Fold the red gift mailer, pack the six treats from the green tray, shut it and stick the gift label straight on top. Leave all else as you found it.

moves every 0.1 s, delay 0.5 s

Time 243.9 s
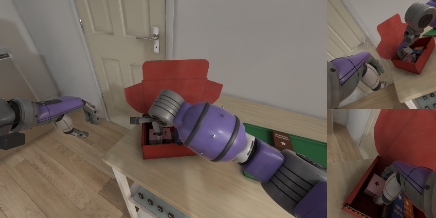C537 R496599343500600500491500600052t515509624i522576625m504576626r488576621e562567282 L447571323519595525462531413027t515474625i521433625m504433625r488432621e383569242

R500464497t500486500i499518500m500518500r500518500e500482507
R504467497t500489499i499514500m500515499r500515500e501485506
R522478498500503500500t500495500e515491500
R543491500500506500500i500503500e530498492
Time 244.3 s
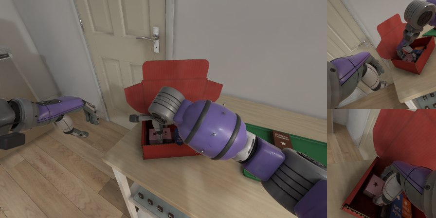C537 R496597343500600500491500600056t515507624i522578625m504579626r488579621e562566282 L447571323519595525462531413027t515474625i521433625m504433625r488432621e383568242

R552499500500507500500m500501500e536502487
R554500500499508500500e536502485
R552499500499508500500e534501484
R551498500500507500500e533500483
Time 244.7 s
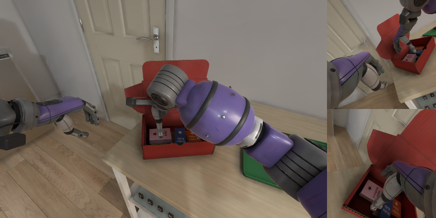C537 R496582342500600500491500600092t515492624i521599626m504599626r488599622e563559285 L447571323519595525462531413027t515474625i521433625m504433625r488432621e383569242

R553498500500507500500e532499481
R553499500500507500500e530497480
R552499500500508500500
R552499500499508499500
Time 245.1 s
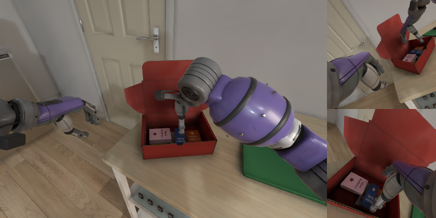C537 R514580342500600500500500600096t515491624i521602625m504603625r488603622e577559280 L447571323519595525462531413027t515474625i521433625m504433625r488432621e383569241

R553498500499507499500
R552499500500507500500
R553503499500508500500
R551506498500508500500e521495477
